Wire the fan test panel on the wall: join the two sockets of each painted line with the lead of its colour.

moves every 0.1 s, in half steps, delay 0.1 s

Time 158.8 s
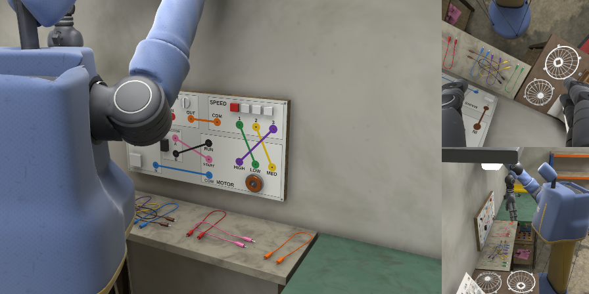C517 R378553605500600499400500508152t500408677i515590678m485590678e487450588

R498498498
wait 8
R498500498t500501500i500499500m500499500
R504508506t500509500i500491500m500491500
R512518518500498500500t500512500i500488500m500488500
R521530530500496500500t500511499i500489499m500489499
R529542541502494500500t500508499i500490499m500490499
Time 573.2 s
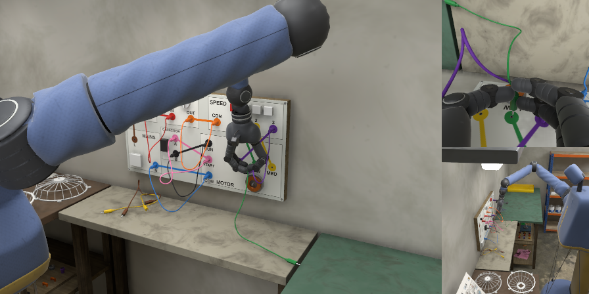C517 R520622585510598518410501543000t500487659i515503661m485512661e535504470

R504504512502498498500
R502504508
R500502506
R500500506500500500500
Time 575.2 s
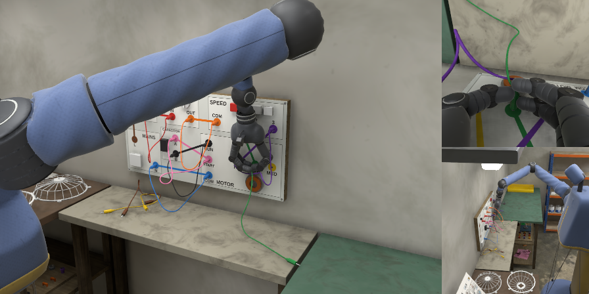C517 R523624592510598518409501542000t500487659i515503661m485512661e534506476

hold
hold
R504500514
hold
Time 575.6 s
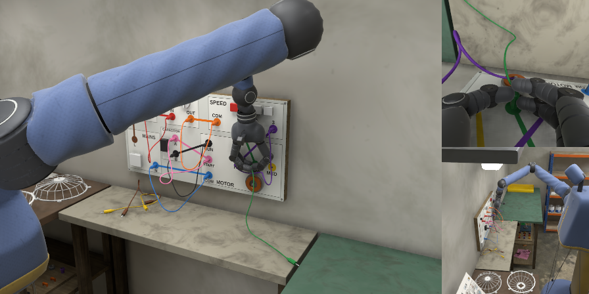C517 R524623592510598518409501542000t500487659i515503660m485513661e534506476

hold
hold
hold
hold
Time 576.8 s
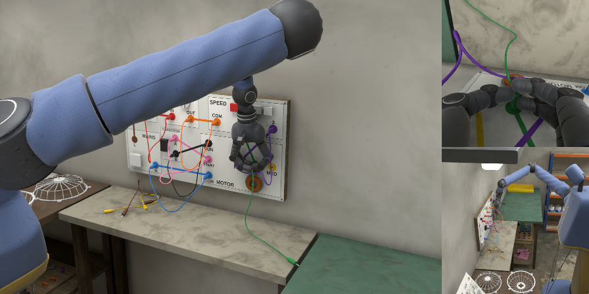C517 R524623592510598518409501542000t500487659i515503660m485513661e533506476

hold
R504498510t500522484i500483488m500479487e500496498
R498498502t500510492i500496494m500490493
R498498500t500496498i500512499m500503498
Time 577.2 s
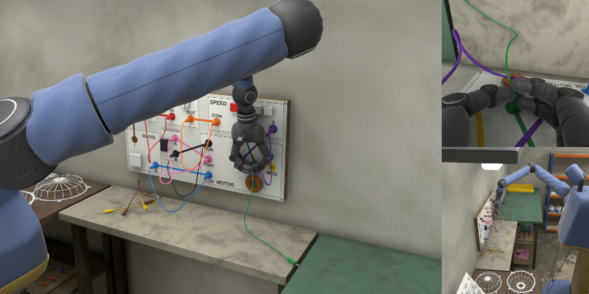C517 R524623592510598518409501542000t500487659i515503660m485512661e533506476

Rt500491500i500516500m500508499
Rt500490501i500516501m500509500
R494494496
R488482484t500498500i500507500m500502500
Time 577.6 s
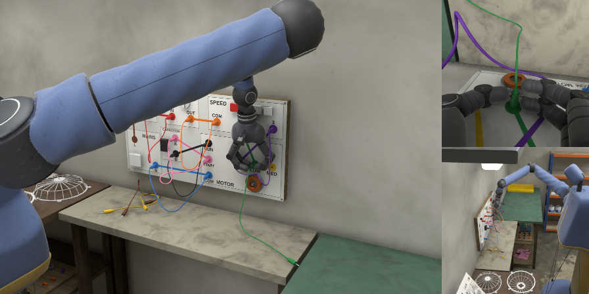C517 R524624593510598518409501542019t500478658i515519660m485520660e534505476

R481472472i500505500
R471470453t500501500i500501500
R463476439i500497500e509494452
R461478435496498502500e507494456
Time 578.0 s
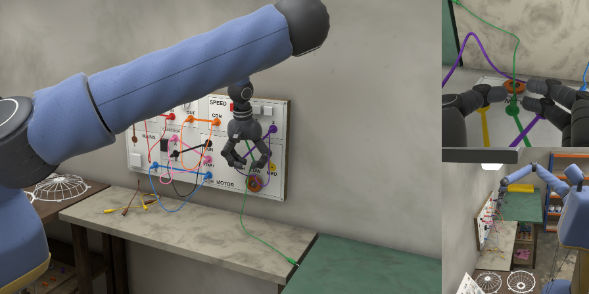C517 R519619584510598519409501542022t500478658i515524660m485521660e535504469

R465476441492498504500e503490466
R469472449488496508500e496484482
R471466455484496510500
R471464459482496510500
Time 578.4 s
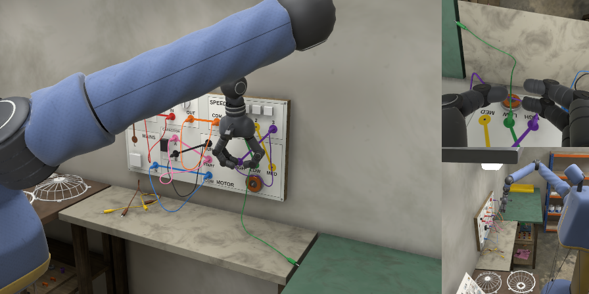C517 R512614572506599513408501540021t500478658i515521660m485521660e535500461

R473466459482496508500
R479470468484496506500
R484478478488498506500
R490488490
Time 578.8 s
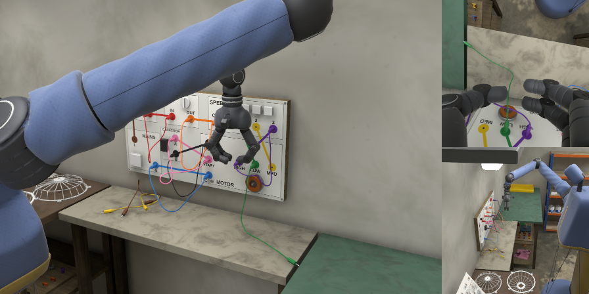C517 R508607564501600502407500537021t500478658i515521660m485521660e533496460

R494494496
hold
hold
R506506512504500498500
R513516528510502494500
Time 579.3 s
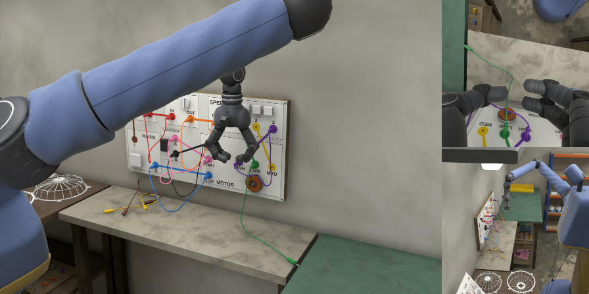C517 R507607563500600500407500537021t500478658i515521660m485521660e533495460

R525526546516506490500e508520508
R533530563520506490500e506522516
R537528571518506490500e506524522
R539522571516506490500e503524528
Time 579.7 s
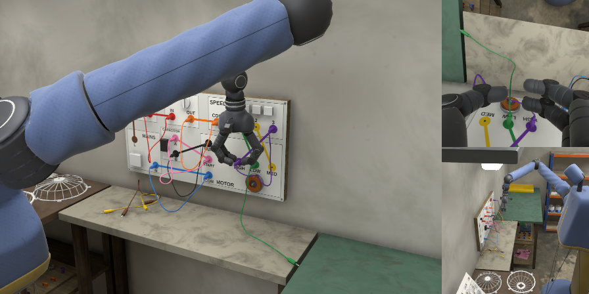C517 R514613575506599512409501540021t500478658i515521660m485521660e534500465

R531512559512504494500e502518526
R521502540
R510496520
R500496504502500498500
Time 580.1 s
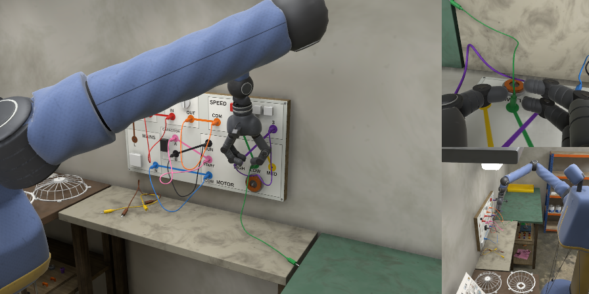C517 R520616586509598517410501543021t500478658i515521660m485521660e534501469

hold
hold
hold
hold
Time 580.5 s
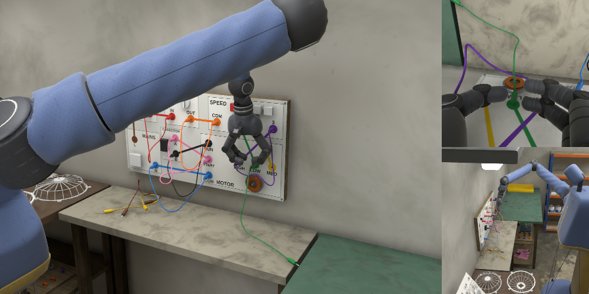C517 R521616587510598518410501543021t500478658i515521660m485521660e534501469

R504510512
R508522522
R508530522
R506530514
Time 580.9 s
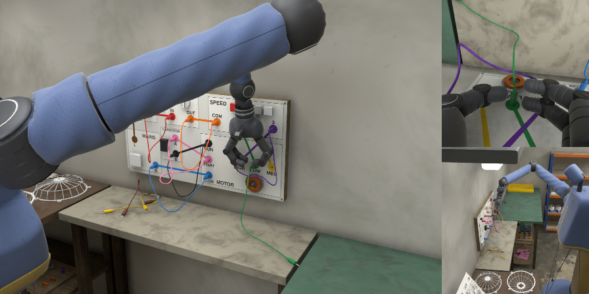C517 R522620590510598518410501543021t500478658i515521660m485521660e533503472

R502518506
hold
hold
hold
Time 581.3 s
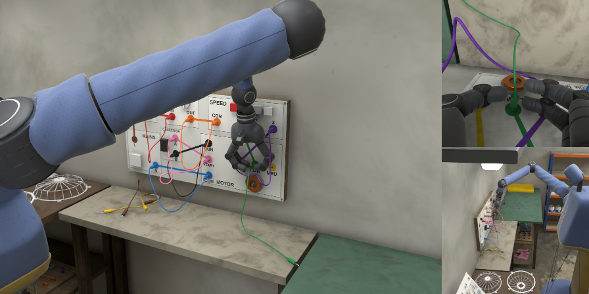C517 R523623591510598518410501543021t500478658i515521660m485521660e534506475

hold
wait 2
Rt500503500i500497500m500497500
Rt500504500i500495500m500495500
Rt500504500
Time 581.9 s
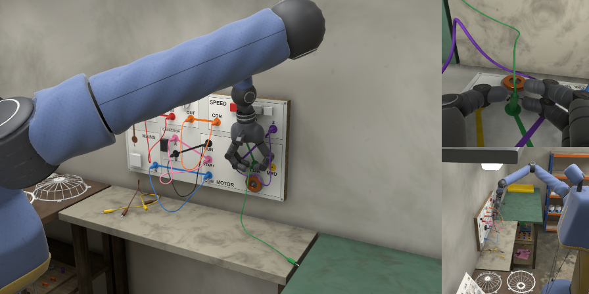C517 R523623591510598518410501543018t500479659i515520660m485519660e534506475

Rt500504500i500495500m500495500
Rt500503500i500495500m500495500
Rt500503500i500495500m500495500
Rt500504500i500495500m500495500
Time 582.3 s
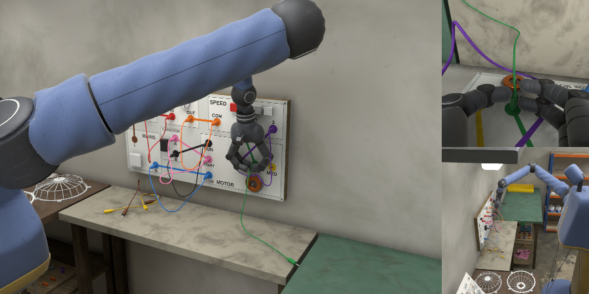C517 R523623592510598518410501543008t500483659i515514660m485514660e534506475

Rt500504500i500495500m500501500
Rt500499500i500495500m500501500
Rt500500499i500501500m500499499
Rt500507496i500496497m500492497
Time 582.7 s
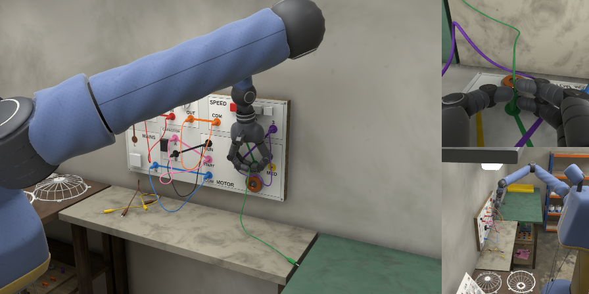C517 R523623591510598518410501543003t500486659i515509660m485513660e534506475

Rt500505497i500498498m500494498
Rt500504498
R500496504t500505497
R502494510i500498499m500494498
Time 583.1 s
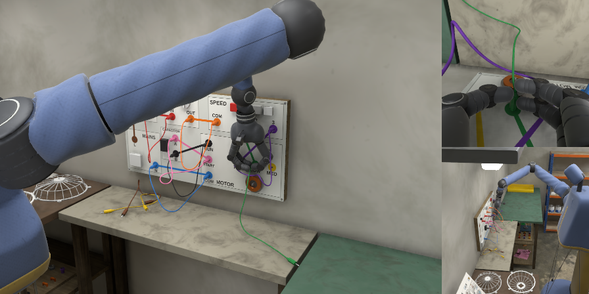C517 R523623591510598518410501543001t500486659i515508659m485512660e534506475

R504494512t500506497
R506498514i500497499m500493497
R508498512
R508498508t500507496m500492496
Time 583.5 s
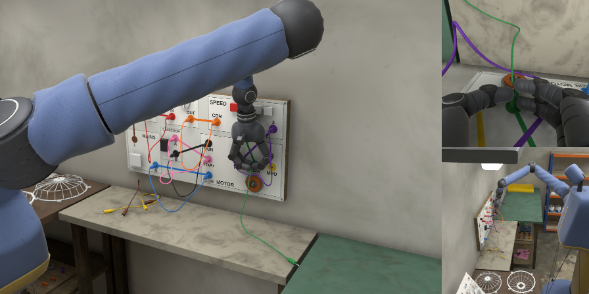C517 R524623592510598518410501543001t500486658i515507659m485513661e533506476

R508500506i500496498m500491496
R510500506t500507496
Rt500508496
Ri500495498m500489495
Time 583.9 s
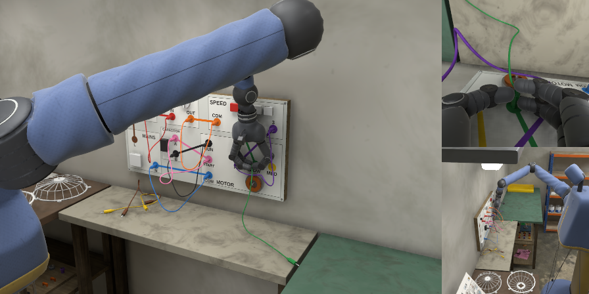C517 R524623592510598518409501542001t500487658i515507659m485514661e534506475

hold
Rt500508495i500495497m500488494
hold
Rt500509495i500494497m500487494
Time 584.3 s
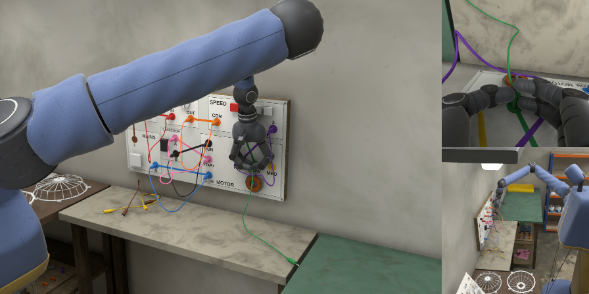C517 R524623592510598518409501542000t500488658i515507659m485515661e534506475

hold
R506498506t500510494
R502498504t500505496i500498498m500491495
R498498502t500497499i500507500m500499498e498498502
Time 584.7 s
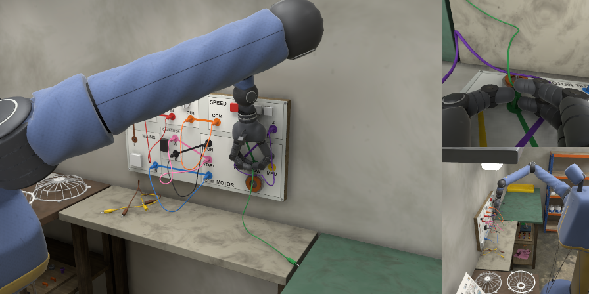C517 R524623592510598518409501542000t500488658i515507658m485515661e534506475

Rt500491501i500513502m500505499
Rt500490502i500513502m500506500
Ri500511502m500506500
R494494494t500497500i500504500m500503500
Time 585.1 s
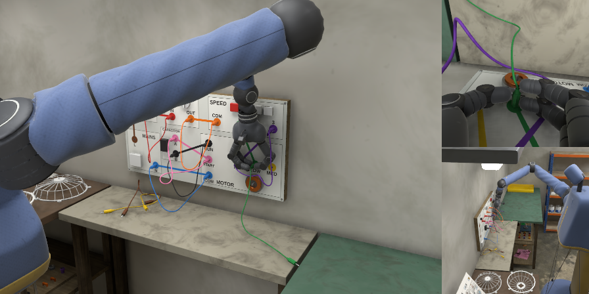C517 R525623593510598518410501543014t500481658i515517660m485518660e533505476

R488482484i500501500m500501500
R481472472
R471472453i500499500
R463476439e509492452
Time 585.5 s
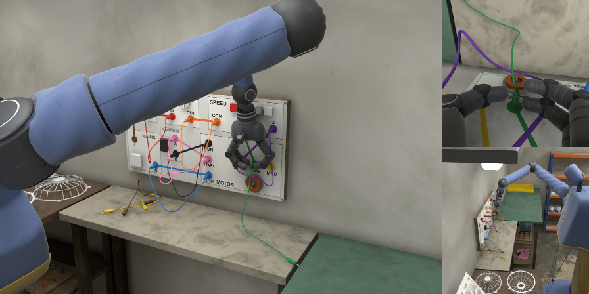C517 R523621590510598518410501543021t500478658i515521660m485521660e534504472

R459474433494502504500e505486458
R461470433488504508500e501486470
R467470431482514512500e498486480
R479472424478528514500
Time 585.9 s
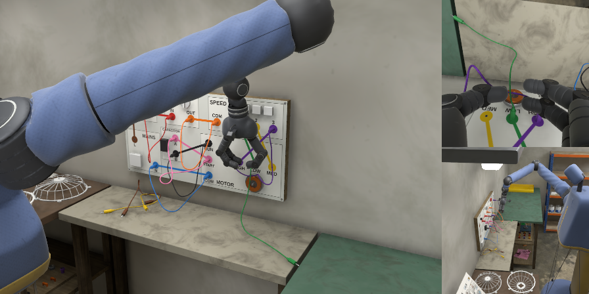C517 R515615575508599515410501544020t500478658i515521660m485521660e535501462

R504490410482556514500
R528516397488580512500e525536428
R548536395494592508500e528550413
R558548405498598504500e526558412
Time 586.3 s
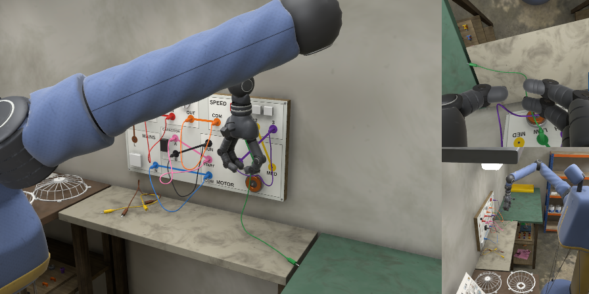C517 R516614555501600502435500576020t500478658i515520660m485521660e538503451

R564562419498598500500e523564424
R569570435498598500500e519564438
R577578451500596500500e515562452
R579582460500592498500e513558464
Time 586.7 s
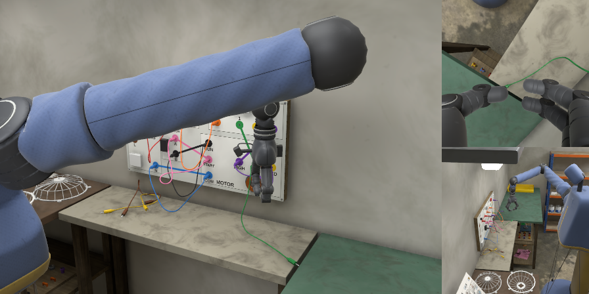C517 R530628537499600500504500600020t500478658i515520660m485521660e543516434

R571574467500580498500e510550476
R558562475500566498500e508542484
R542544481500550498500e504528490
R528528487500534498500
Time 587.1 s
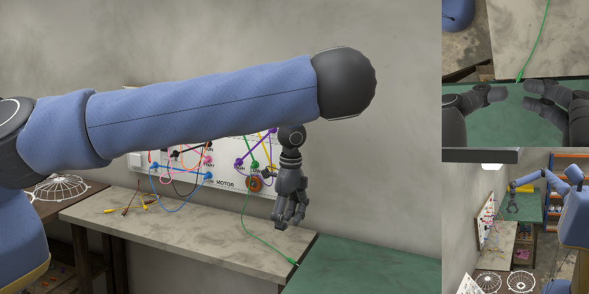C517 R547645530499600499562501579020t500478658i515520660m485521660e545527428

R512512494502516498500
R502500498502504498500
hold
R496496500
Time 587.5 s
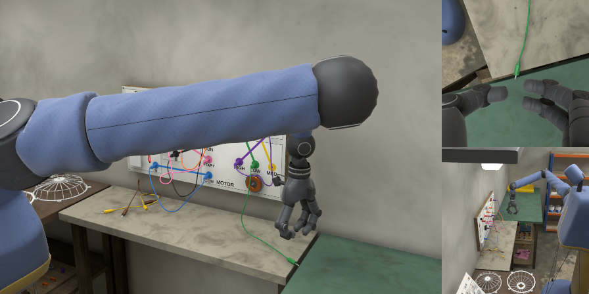C517 R551649528499600500574501568020t500478658i515520660m485521660e545529426

R496500502
R494510504
R492524508500500498500
R488542514
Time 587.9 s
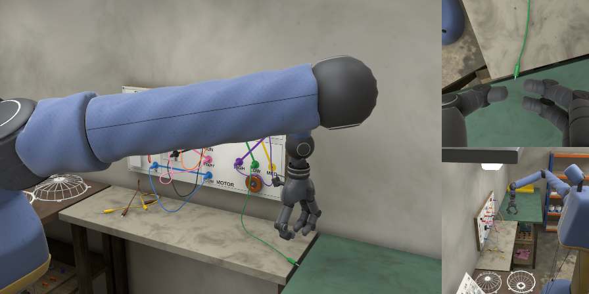C517 R551651529500600500573500568020t500478658i515520660m485521660e545529427

R484556520502500498500
R482564520502502498500e508544526
R484564516e508548522
R488554510502500498500e506544514
